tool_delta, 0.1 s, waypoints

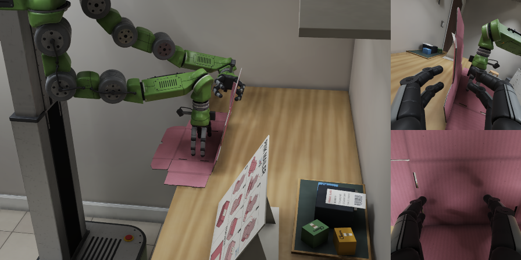R -7 1041 1794, -1 100 1, 19 -1 98, 112, tips 18 -66 150, 18 62 150, -18 74 147, -18 -73 147. L 110 930 1994, 1 3 -100, -97 -25 -2, 49, tips 18 33 147, 18 -33 147, -18 -32 146, -18 33 147. Base. Camera 1931, -1 48 88, 100 3 0

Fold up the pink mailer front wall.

R488462498500499499513t500493498i500511496m500499500r500499500 L474533469500500509499t500501499i500500500m500500500r500500500 B500500500
